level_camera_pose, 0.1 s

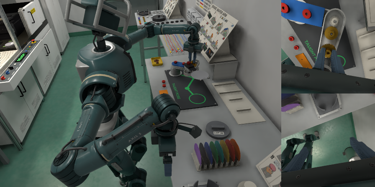R 36 574 417, 0 100 0, -4 0 -100, 110. L 278 661 1200, 0 100 -1, 87 0 -50, 16. Base. Camera 837, -5 60 80, 100 9 0
R509643354500600500496500400110 L569665550500600499587500450016 B500500500

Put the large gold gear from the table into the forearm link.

L569667550500600499587500450007
